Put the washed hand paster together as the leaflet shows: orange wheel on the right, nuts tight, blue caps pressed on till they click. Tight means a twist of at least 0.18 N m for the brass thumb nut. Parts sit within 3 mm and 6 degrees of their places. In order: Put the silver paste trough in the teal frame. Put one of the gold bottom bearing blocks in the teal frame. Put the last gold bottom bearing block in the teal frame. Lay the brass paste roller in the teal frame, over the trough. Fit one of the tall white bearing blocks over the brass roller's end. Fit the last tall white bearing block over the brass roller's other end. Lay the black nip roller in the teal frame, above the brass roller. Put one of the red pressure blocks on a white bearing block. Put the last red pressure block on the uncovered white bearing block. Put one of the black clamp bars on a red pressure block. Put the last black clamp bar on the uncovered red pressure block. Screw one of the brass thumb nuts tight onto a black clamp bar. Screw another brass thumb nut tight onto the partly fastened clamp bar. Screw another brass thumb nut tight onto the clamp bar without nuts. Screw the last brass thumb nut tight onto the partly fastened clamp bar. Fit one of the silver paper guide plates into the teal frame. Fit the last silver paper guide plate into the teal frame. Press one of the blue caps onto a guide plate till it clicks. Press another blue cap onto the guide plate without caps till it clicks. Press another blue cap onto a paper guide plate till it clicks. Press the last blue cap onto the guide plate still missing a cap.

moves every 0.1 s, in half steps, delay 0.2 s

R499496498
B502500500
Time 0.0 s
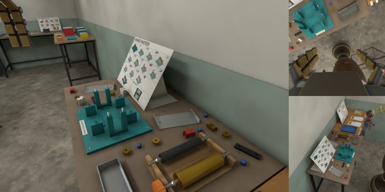C529 R425518341499600500506500400132e338395314

R497498497 B505500500
B511500500
B517499500
B522499500
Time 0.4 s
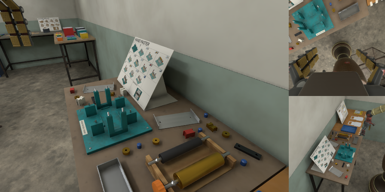C529 R426518341499600500506500400132e339395314

B526499500
B531499500
B535499500
B538499500
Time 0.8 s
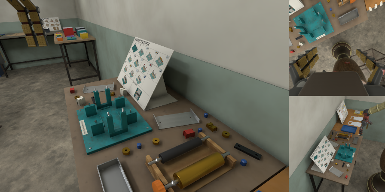C529 R437518342499600500506500400132e349395315

B540499500
B542499500
B543499500
B544499500
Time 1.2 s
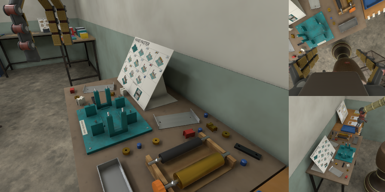C529 R453518342499600500506500400132e364395315

B543499499
B542499499
B540499500
B537498500
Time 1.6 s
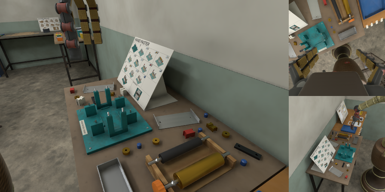C529 R472518343499600500506500400132e383395316

B534499500
B530499500
B525499500
B520499500
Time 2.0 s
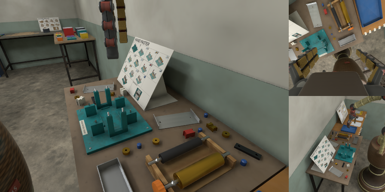C529 R488518344499600500506500400132e399395317

B515500500
B510500500
hold
hold
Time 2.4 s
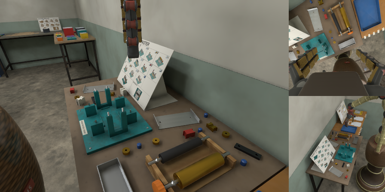C529 R496518344499600500506500400132e407395317

hold
hold
hold
R496500491500504500460
